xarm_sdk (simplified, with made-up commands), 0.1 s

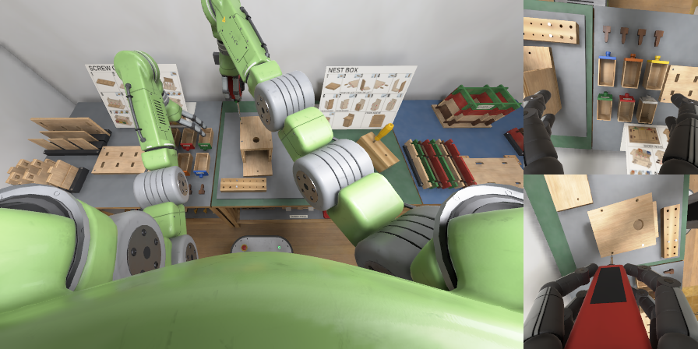R 651 98 321, 1 0 -100, -99 16 -1, 34, tips 20 -25 146, 18 25 145, -18 27 146, -18 -23 145. L 521 311 243, 0 -1 -100, -6 100 -1, 126, tips 18 89 137, 18 -89 137, -18 -89 137, -18 89 136. Base. Head 0 65. Camera 97 2 784, 42 0 -91, 0 -100 0
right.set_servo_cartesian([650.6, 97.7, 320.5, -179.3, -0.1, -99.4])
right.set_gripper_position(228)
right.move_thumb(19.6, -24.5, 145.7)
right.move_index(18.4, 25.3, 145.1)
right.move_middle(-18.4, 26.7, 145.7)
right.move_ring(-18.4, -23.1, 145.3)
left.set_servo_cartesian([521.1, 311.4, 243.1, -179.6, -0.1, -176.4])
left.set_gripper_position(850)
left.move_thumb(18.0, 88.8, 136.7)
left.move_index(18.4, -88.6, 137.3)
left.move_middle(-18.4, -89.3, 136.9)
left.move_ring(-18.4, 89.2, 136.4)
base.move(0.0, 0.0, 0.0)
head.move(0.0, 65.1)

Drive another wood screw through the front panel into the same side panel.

right.set_servo_cartesian([649.4, 96.8, 321.6, -179.3, -0.1, -99.4])
right.set_gripper_position(126)
right.move_thumb(18.4, 15.5, 122.7)
right.move_index(18.4, -26.5, 112.0)
right.move_middle(-18.4, -27.3, 110.9)
right.move_ring(-18.4, 26.6, 112.2)
left.set_servo_cartesian([521.0, 311.3, 243.1, -179.7, 0.0, -176.4])
left.set_gripper_position(848)
left.move_thumb(18.0, 88.7, 136.7)
left.move_index(18.4, -89.4, 136.4)
left.move_middle(-18.4, -90.0, 136.3)
left.move_ring(-18.4, 89.7, 136.6)
base.move(-0.1, -0.2, 0.0)
